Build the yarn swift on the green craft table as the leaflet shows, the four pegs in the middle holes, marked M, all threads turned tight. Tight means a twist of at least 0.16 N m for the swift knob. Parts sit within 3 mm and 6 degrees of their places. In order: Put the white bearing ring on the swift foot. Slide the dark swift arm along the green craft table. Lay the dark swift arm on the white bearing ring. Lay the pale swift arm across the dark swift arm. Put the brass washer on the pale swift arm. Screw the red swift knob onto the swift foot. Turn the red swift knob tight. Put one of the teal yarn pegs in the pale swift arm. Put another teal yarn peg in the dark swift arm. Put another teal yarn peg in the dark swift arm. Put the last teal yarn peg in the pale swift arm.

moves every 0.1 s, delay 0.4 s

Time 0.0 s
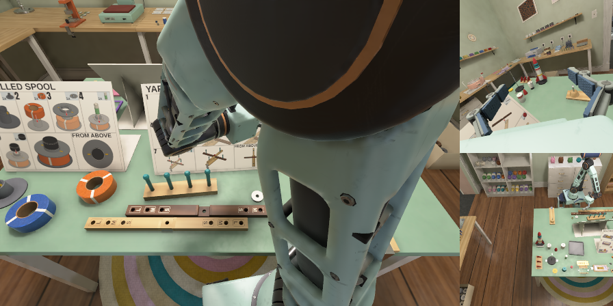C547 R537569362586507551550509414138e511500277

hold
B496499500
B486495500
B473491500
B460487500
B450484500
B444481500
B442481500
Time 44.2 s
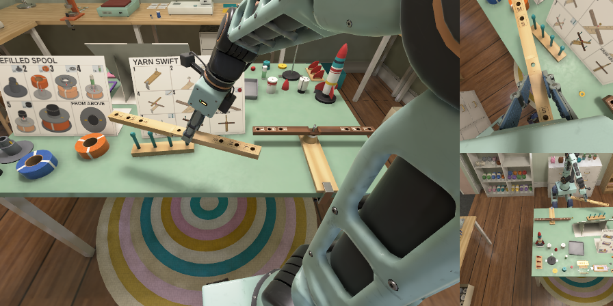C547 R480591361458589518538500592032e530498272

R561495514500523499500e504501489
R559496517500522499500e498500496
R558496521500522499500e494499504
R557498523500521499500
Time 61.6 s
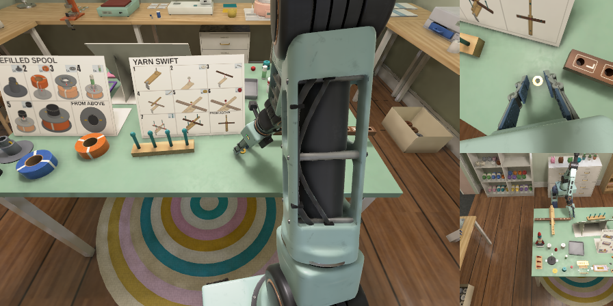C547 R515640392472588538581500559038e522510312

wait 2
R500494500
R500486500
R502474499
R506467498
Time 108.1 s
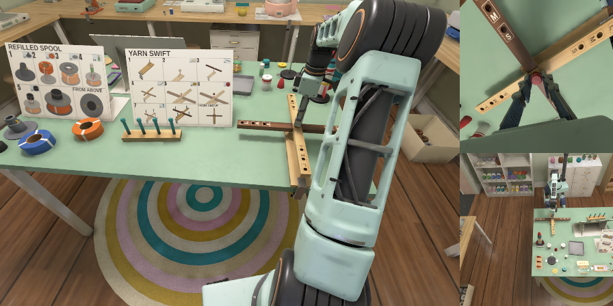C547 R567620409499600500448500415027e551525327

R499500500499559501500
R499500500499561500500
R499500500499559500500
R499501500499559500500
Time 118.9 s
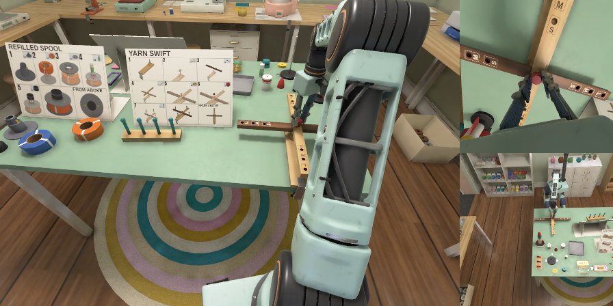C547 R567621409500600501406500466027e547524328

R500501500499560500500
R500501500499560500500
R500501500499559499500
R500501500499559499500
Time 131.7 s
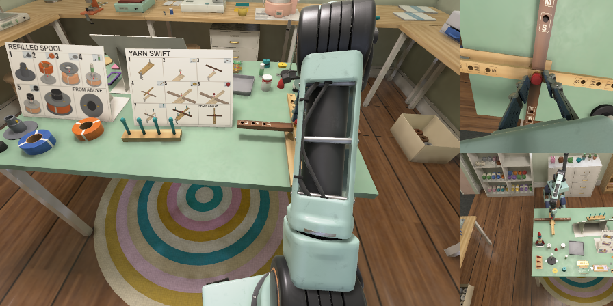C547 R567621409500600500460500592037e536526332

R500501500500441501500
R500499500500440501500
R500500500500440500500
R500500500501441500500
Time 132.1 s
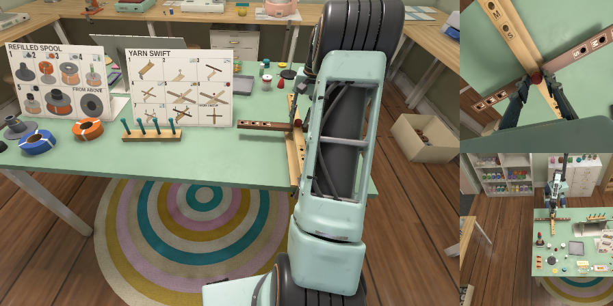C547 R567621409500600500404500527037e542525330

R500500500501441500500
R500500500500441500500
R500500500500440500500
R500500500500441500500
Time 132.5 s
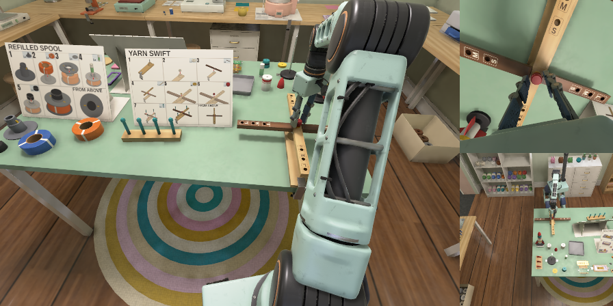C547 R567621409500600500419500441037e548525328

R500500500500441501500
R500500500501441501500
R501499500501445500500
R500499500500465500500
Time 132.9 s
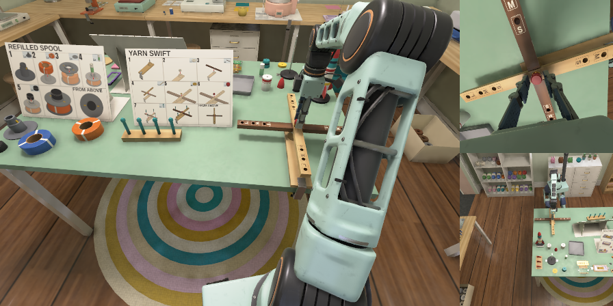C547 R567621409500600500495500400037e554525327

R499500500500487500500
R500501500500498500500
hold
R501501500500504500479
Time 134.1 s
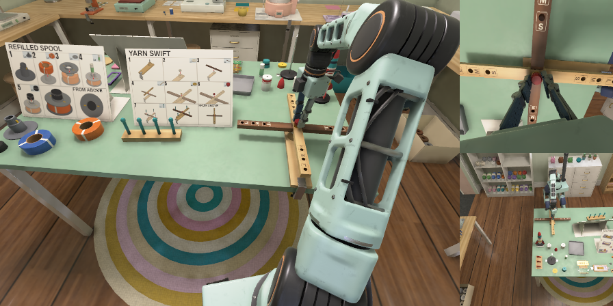C547 R567621409500600500513500401027e556526326

R499499500
hold
hold
hold
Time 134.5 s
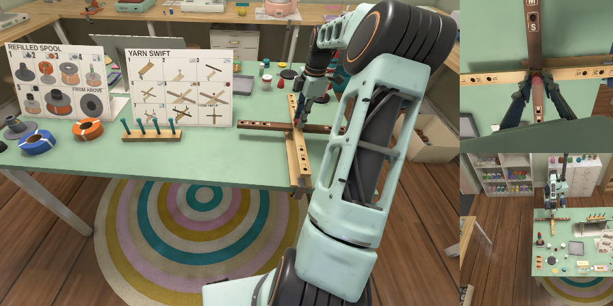C547 R567622409500600500512500401027e555526327

R499499500500501500500
R499499500500505500500
R499499500500509500500
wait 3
R499499500500505500500
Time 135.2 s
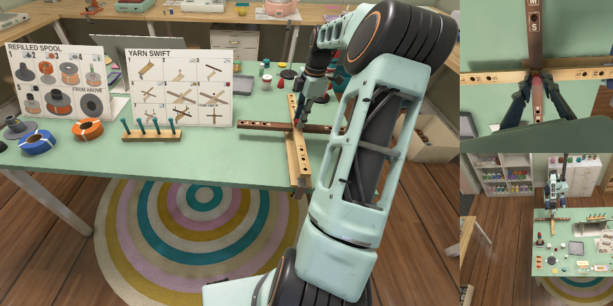C547 R567622409500600500511500401027e555526327

R499499500500507500500
hold
hold
R499499500500502501500
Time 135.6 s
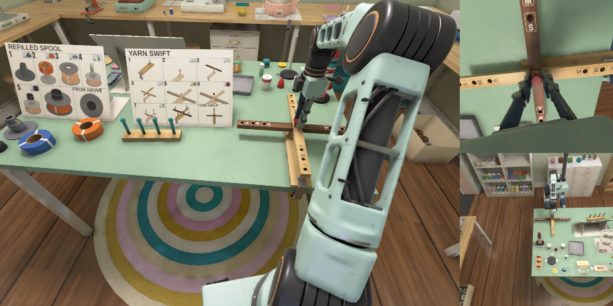C547 R567622409500600500505500400027e555526327

hold
hold
R499499500500501500513
hold
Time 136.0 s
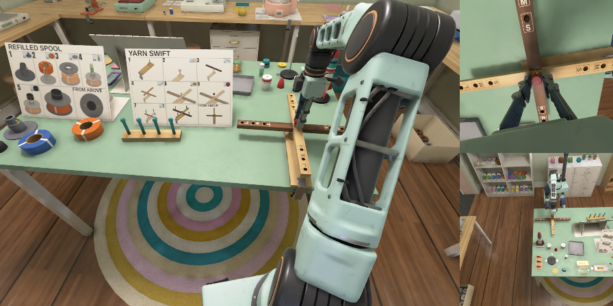C547 R567622409500600500500500400027e555526327

hold
hold
hold
hold
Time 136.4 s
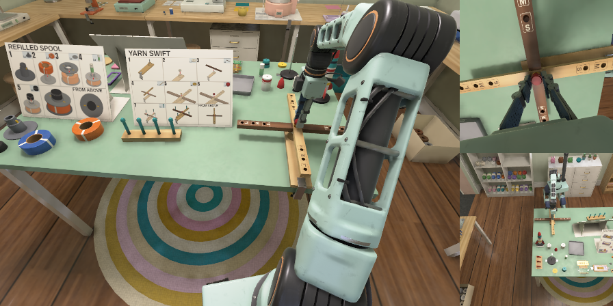C547 R567622409500600500499500400027e555526327

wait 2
R500494500500500500494
R498488500501501501500
R490483500501508501500
R480483500499517500500
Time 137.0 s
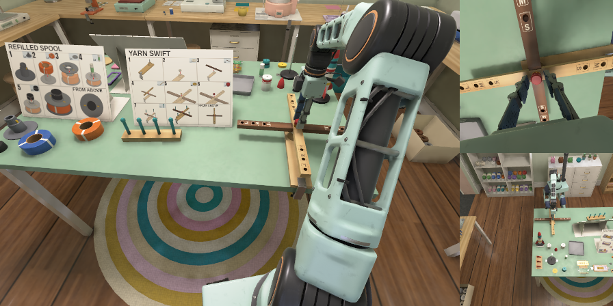C547 R567622409499600500498500400040e555525327

R464487501499529500500
R452493501499539501500
R446497500499543502500
R443498501499546503500
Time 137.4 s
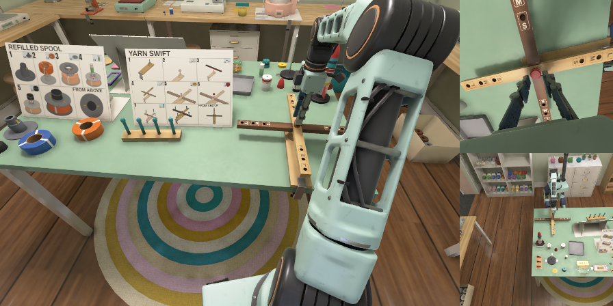C547 R564616409499600501490501401034e553524325

R444497501498546504500
R443497501497547505500
R444498501497546506500
R444498501497546507500
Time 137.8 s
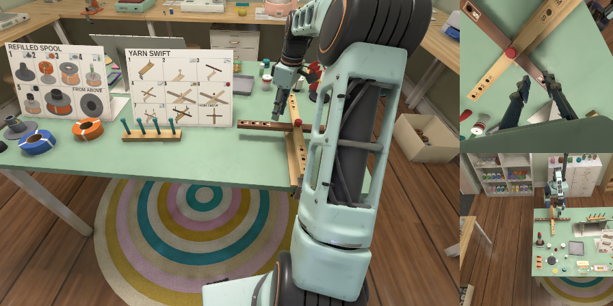C547 R544613410497600501437499422034e543520325

R443498501496547508500
R442498501495547509500
R444498501494546510500
R443498501493546511500
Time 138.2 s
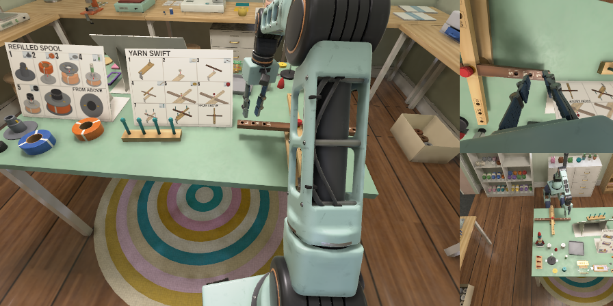C547 R519612411491600502402491480034e531519325

R445498501491544511500
R445498501490544513500
R445497502489543514500
R446497501488542515500
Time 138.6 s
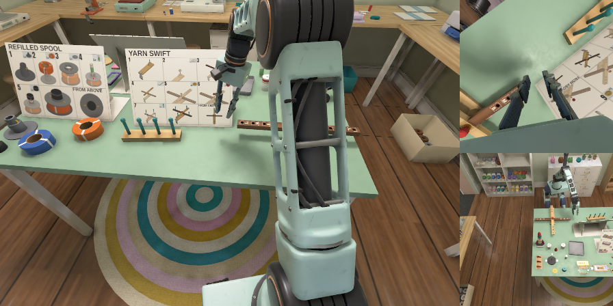C547 R494611411479598505415479548034e522519324

R448498501487540515500
R449499501486537515500
R458502501488530513500
R471505501491522511500
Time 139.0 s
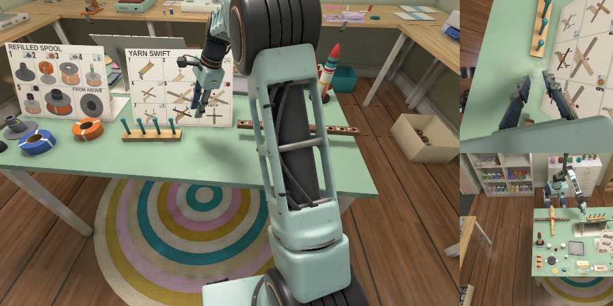C547 R470610412465593509467479592034e514520324

R484505500495513507500
R494505500
R498502500500501501500
R500501500
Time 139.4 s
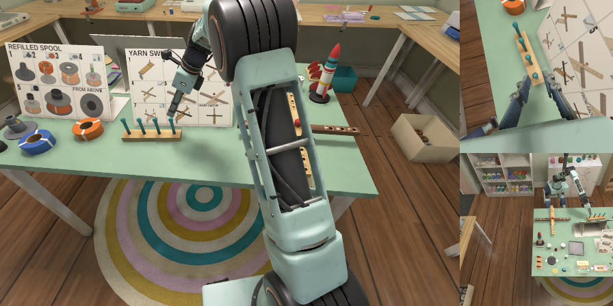C547 R451610413452587513518496598034e508522324

hold
hold
hold
R501506500
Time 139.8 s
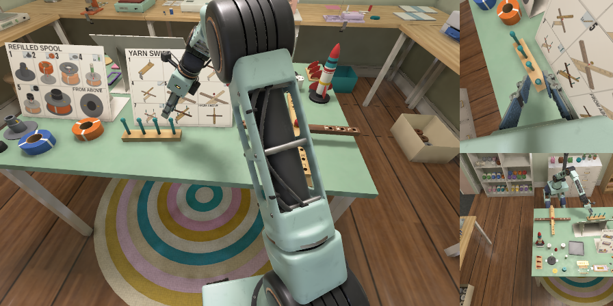C547 R448612413449585514527500596034e507523324

R502513499
R502524499
R502532500
R501535500
R501533499
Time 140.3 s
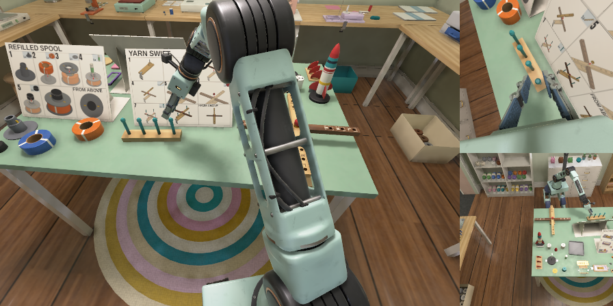C547 R448614413449585514526500596034e507523325

R500524499
R500514500
R500506501
hold
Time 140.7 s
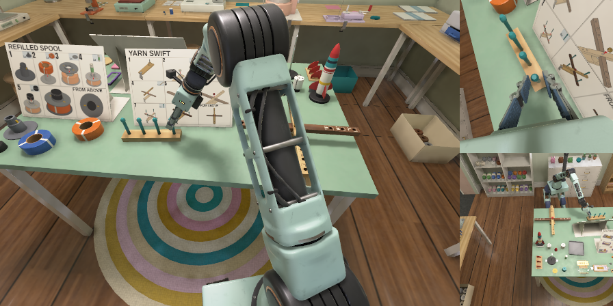C547 R449627413449585514526500597034e507526328

hold
R500499500500500500466
hold
hold
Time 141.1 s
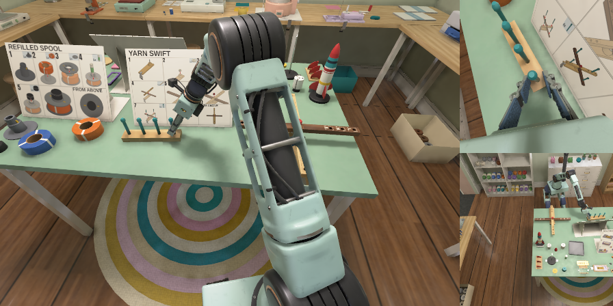C547 R449633413449585514526500597034e506529331

hold
hold
hold
hold
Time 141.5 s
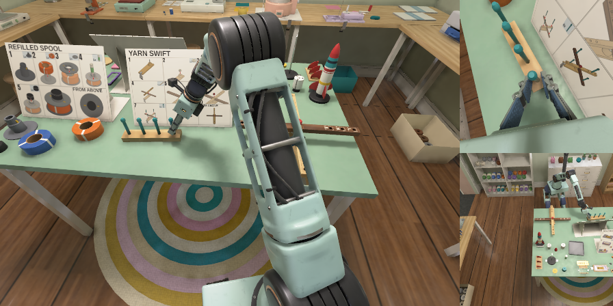C547 R449633413449585514526500597019e506529331

hold
R500495500
R500488500
R501477500
R503468501500501500500
R513464504499503500500
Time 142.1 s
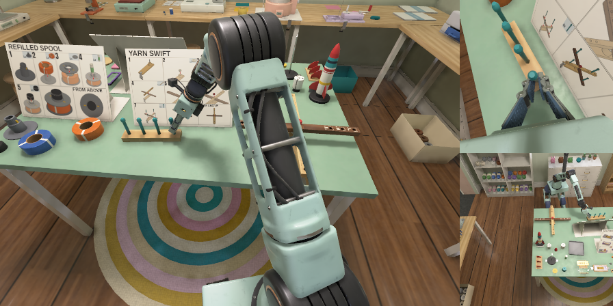C547 R449633413449585514526500597011e506529331

R525465507499505500500
R540473512500508500500
R552480516500511500500
R557487518500512500500
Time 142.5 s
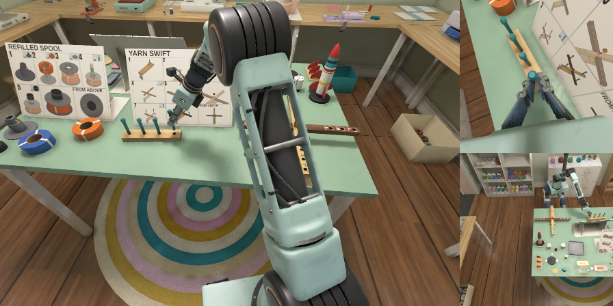C547 R450622413449585515528500596011e507525328

R558490519500512500500
R558493518500512499500
R557495518500512499500
R559496519500513500500
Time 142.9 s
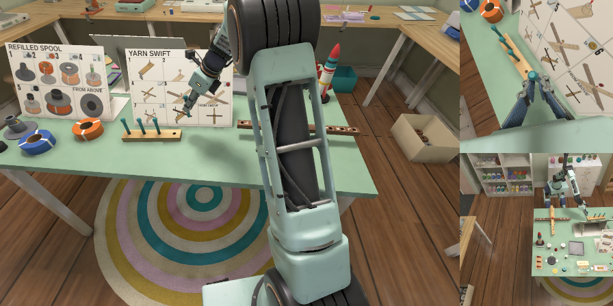C547 R468611418452585521540500592011e513520323

R557496518500513500500
R559497518500513500500
R557497517500512500500
R558498518500512499500
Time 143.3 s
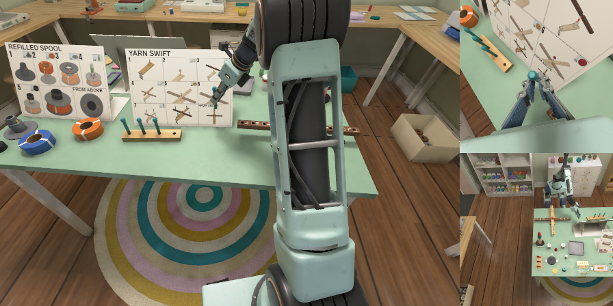C547 R493608426456585530556500583011e520518323

R558497518500512499500
R557498518500513500500
R559499518501513500500
R557501517501512500500
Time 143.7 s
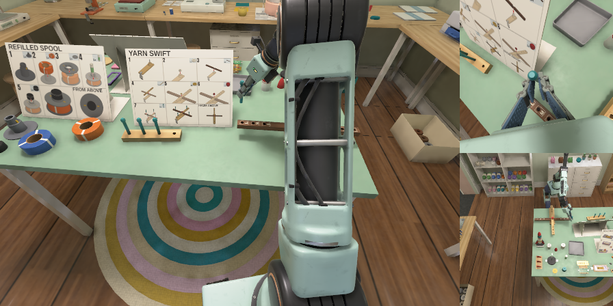C547 R519606433463585537571500571011e527520325

R557503517501512500500
R557507518500512499500
R554510517500512499500
R542515513501510500500
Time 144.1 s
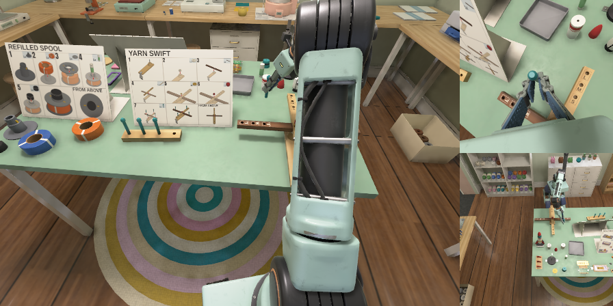C547 R544605441470585543582500557011e535524330

R529518509501507500500
R514514504
R504508501
R500504500
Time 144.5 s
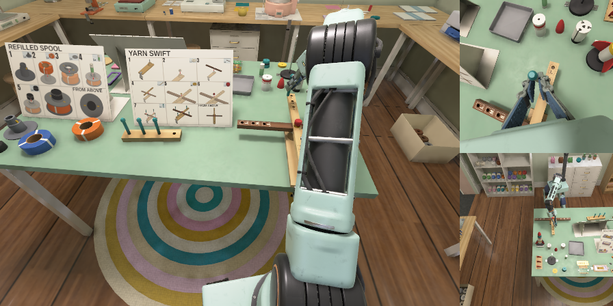C547 R567609448478586547591500542011e543533337

hold
hold
hold
hold
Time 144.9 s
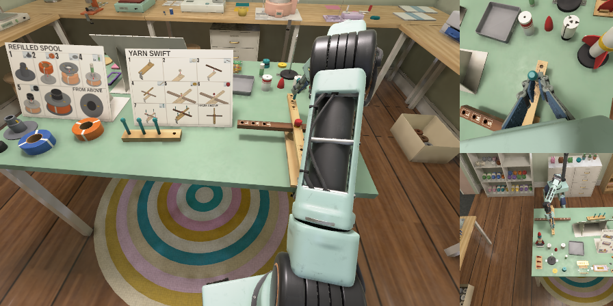C547 R573614449480585548592500538011e547537339

hold
R499502500
R498503501
R498504502
R499504502500501500500
R499505501
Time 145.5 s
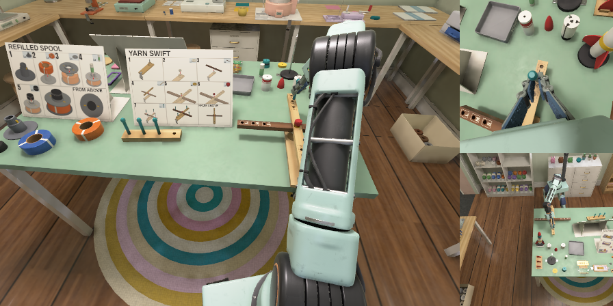C547 R573614449480585548592500538011e547537339

R499506500
R500506500
R501505500
R501505500
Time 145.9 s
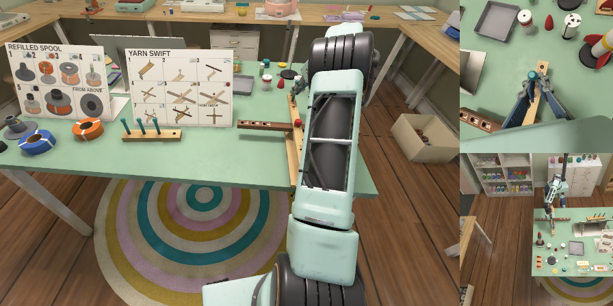C547 R572616450480585549593500537011e547538340

R500506500
R499506500
R500506500
R500507500
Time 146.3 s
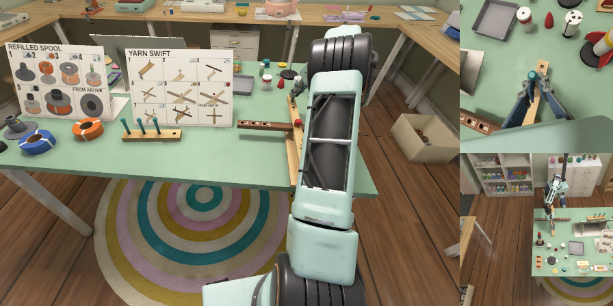C547 R572619450480585549593500537011e547539340

R500506500
R500502500
hold
hold
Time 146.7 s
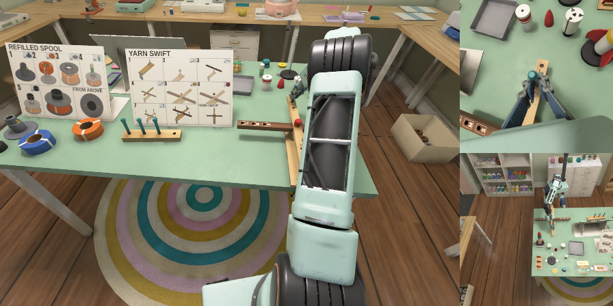C547 R572621450480585549593500537011e547539341

R500500500500500500523
hold
hold
hold
hold
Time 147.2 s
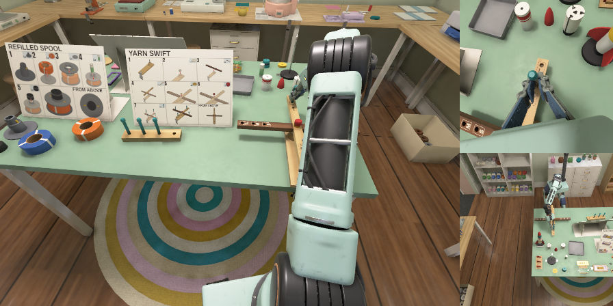C547 R572622450480585549593500537011e547540341

hold
R500497500
R500491498
R501481496
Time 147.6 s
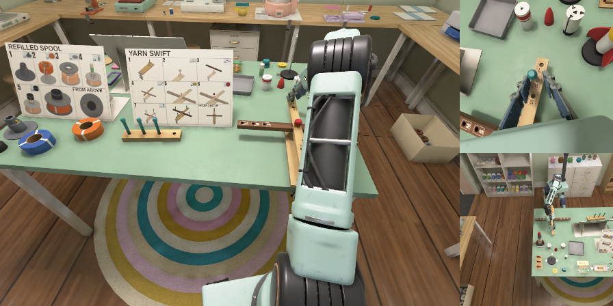C547 R572622450480585549593500537034e547540341

R502469495
R497462494500499500500
R488461493500497500500
R474468491500494500500
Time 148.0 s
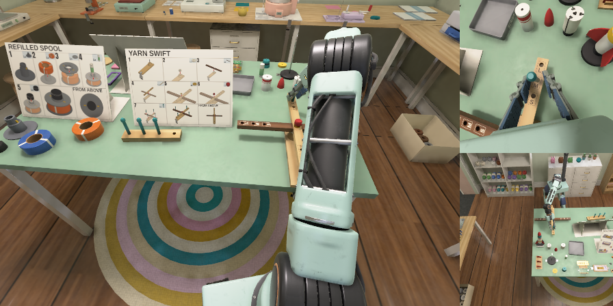C547 R572620449480585549593500537034e547539340

R458479489500492500500
R446488486500490500500
R441493485499489500500
R442497485499489500500
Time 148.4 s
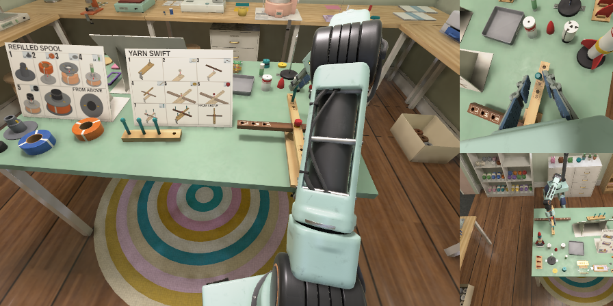C547 R570605447480585549592500539034e545532336

R441500485500489500500
R441501484500489500500
R439501484499488500500
R441502485499489500500
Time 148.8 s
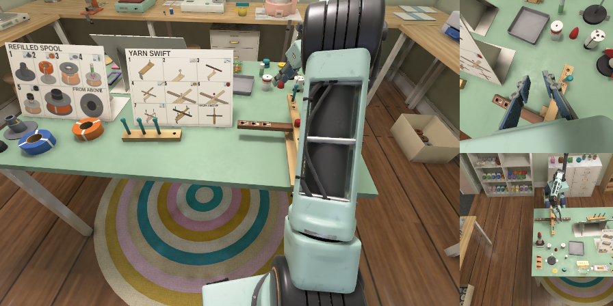C547 R549598441473585546586500551034e537523330

R442503485500489501500
R441503484500488501500
R440504484500488500500
R440504484500489500500
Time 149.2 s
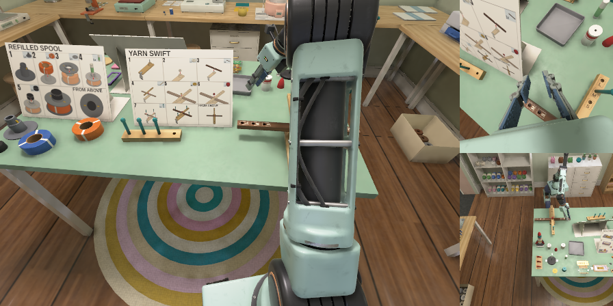C547 R523599435466585540576499565034e528518324

R440503484500489500500
R441504484499489500500
R441505484499489500500
R441506484500489501500
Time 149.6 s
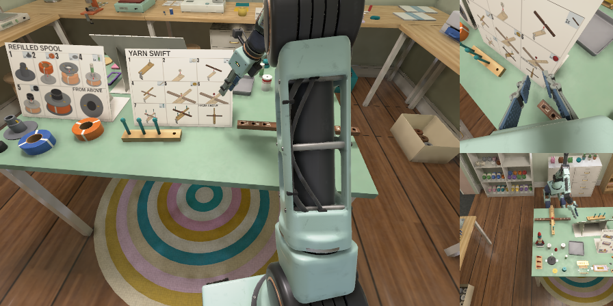C547 R498600429460585534564499577034e522516321

R441507484500489501500
R442510485500489501500
R442513485500489500500
R450516486500490500500
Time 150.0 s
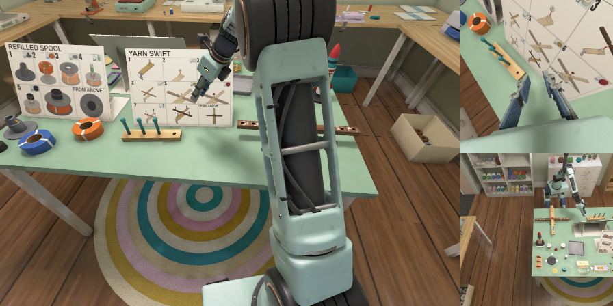C547 R472602422455585527551500586034e514517320

R460517489500493501500
R474515493500495501500
R487510497
R496505499
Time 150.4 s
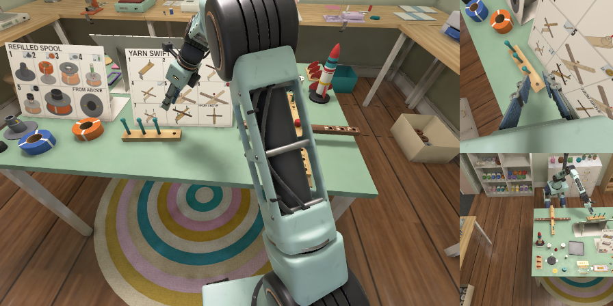C547 R446606416451585519535500594034e505522323

hold
hold
hold
hold
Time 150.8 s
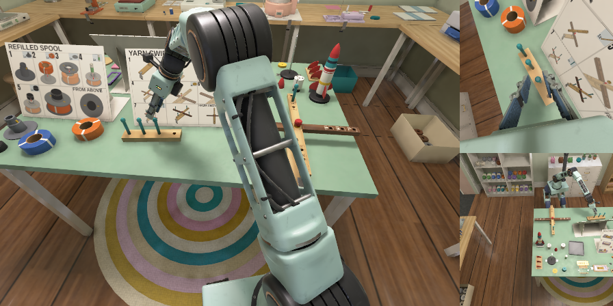C547 R434613412450585514528500596034e501526325

hold
R500505500
R500512501
R500523501
R500532501
